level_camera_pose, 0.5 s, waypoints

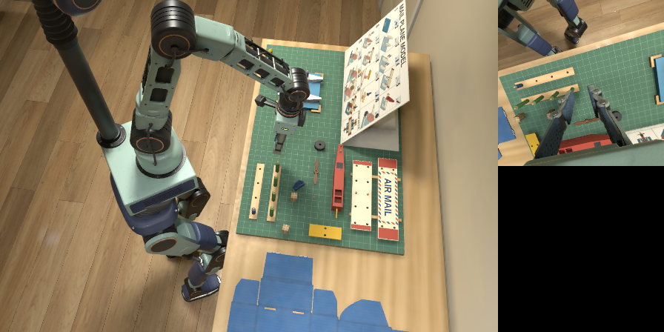R 77 1181 760, -11 99 3, 14 -1 99, 32. Base. Camera 2176, -1 87 50, 100 1 0
R519795440489599503514499599032 B500500500

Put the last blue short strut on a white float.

R503803397489599502514500599032
